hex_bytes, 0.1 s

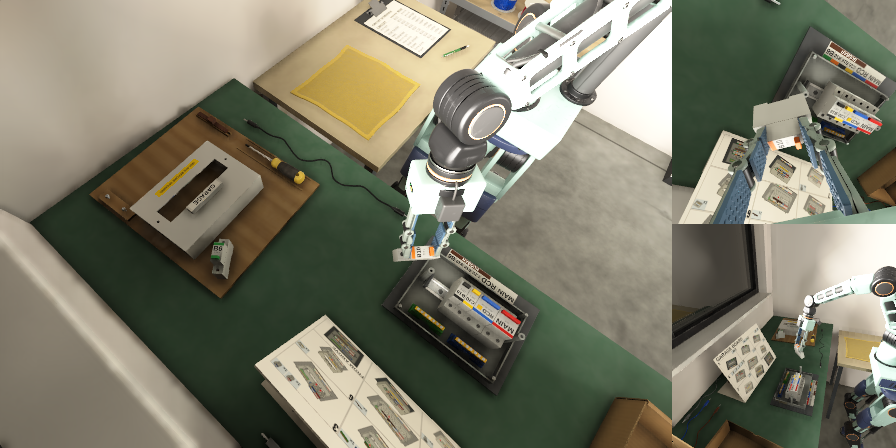R 191 548 214, 6 97 -26, 100 -4 6, 43. Base. Camera 755, 5 91 42, 100 -6 0

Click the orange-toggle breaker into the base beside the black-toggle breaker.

7CF86A8127837C76C2C1C800800800
